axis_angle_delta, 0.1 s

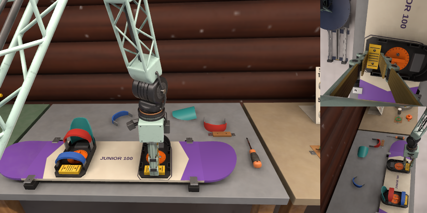R 541 -300 72, 0 0 -100, 100 0 0, 34. Camera -93 -367 717, 86 5 -51, 4 -100 -3

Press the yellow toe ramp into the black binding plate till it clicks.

position: 0.1 -0.1 0.2; rotation: -0.02 -1.00 -0.06 0.1; gripper: 2.4
